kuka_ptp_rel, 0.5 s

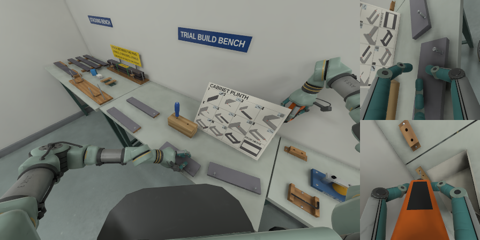R joints 85 61 -74 54 -140 118 54, 523 -597 194, 3 -3 -100, 21 98 -2, 36, tips 0 -29 145, 27 14 145, -14 11 145. L joints 61 35 -100 115 -150 28 -105, 399 -55 35, 17 -80 -58, -91 10 -41, 31, tips 0 21 144, 23 -13 146, -19 -13 145. Torso joints 443. Base. Camera 106 -8 621, 70 -5 -71, -7 -100 0

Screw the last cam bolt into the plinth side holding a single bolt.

R: PTP_REL {A1 -3.77, A2 14.60, A3 2.13, A4 22.79, A5 3.54, A6 1.67, A7 7.53}
R: GRIP(21.2)
R: SET_index({index_x 0.2, index_y -1.2, index_z 0.0})
R: SET_middle({middle_x 1.3, middle_y 0.2, middle_z 0.0})
L: PTP_REL {A1 0.04, A2 0.04, A3 -0.05, A4 -0.05, A5 0.12, A6 -0.14, A7 -0.02}
L: GRIP(36.6)
